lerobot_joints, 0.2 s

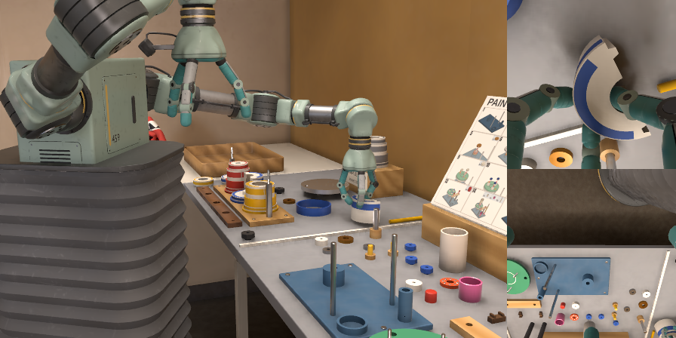R joints 117 41 -78 122 -102 130 130, 343 -170 370, 0 0 -100, 0 100 0, 142, tips 0 -82 147, 71 41 147, -71 41 147. L joints 73 41 -72 60 -140 109 22, 603 382 64, 0 0 -100, 76 65 0, 31, tips 0 25 146, 21 -12 146, -20 -12 146. Torso joints 382. Base. Camera 646 -1087 473, -22 95 -21, 98 22 -2
{"right_j1.pos": 117.5, "right_j2.pos": 41.4, "right_j3.pos": -77.8, "right_j4.pos": 122.0, "right_j5.pos": -102.4, "right_j6.pos": 129.6, "right_j7.pos": 130.2, "right_grip.pos": 100, "right_thumb_x.pos": 0.0, "right_thumb_y.pos": -81.8, "right_thumb_z.pos": 146.7, "right_index_x.pos": 70.7, "right_index_y.pos": 40.8, "right_index_z.pos": 146.7, "right_middle_x.pos": -70.7, "right_middle_y.pos": 40.8, "right_middle_z.pos": 146.7, "left_j1.pos": 73.4, "left_j2.pos": 41.1, "left_j3.pos": -71.7, "left_j4.pos": 60.2, "left_j5.pos": -139.7, "left_j6.pos": 109.4, "left_j7.pos": 22.3, "left_grip.pos": 22, "left_thumb_x.pos": 0.0, "left_thumb_y.pos": 24.6, "left_thumb_z.pos": 146.4, "left_index_x.pos": 20.7, "left_index_y.pos": -11.5, "left_index_z.pos": 145.7, "left_middle_x.pos": -19.6, "left_middle_y.pos": -11.8, "left_middle_z.pos": 145.5, "t1.pos": 382.4, "forward.pos": 0.0, "left.pos": 0.0, "turn_left.pos": 0.0}

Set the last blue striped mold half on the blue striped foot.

{"right_j1.pos": 117.5, "right_j2.pos": 41.4, "right_j3.pos": -77.8, "right_j4.pos": 122.1, "right_j5.pos": -102.4, "right_j6.pos": 129.6, "right_j7.pos": 130.3, "right_grip.pos": 100, "right_thumb_x.pos": 0.0, "right_thumb_y.pos": -81.8, "right_thumb_z.pos": 146.7, "right_index_x.pos": 70.7, "right_index_y.pos": 40.8, "right_index_z.pos": 146.8, "right_middle_x.pos": -70.7, "right_middle_y.pos": 40.8, "right_middle_z.pos": 146.8, "left_j1.pos": 75.5, "left_j2.pos": 45.9, "left_j3.pos": -72.2, "left_j4.pos": 72.8, "left_j5.pos": -139.9, "left_j6.pos": 115.0, "left_j7.pos": 27.3, "left_grip.pos": 12, "left_thumb_x.pos": 0.0, "left_thumb_y.pos": 13.9, "left_thumb_z.pos": 141.9, "left_index_x.pos": 10.9, "left_index_y.pos": -4.2, "left_index_z.pos": 141.2, "left_middle_x.pos": -9.8, "left_middle_y.pos": -4.1, "left_middle_z.pos": 140.7, "t1.pos": 382.5, "forward.pos": 0.0, "left.pos": -0.2, "turn_left.pos": 0.0}
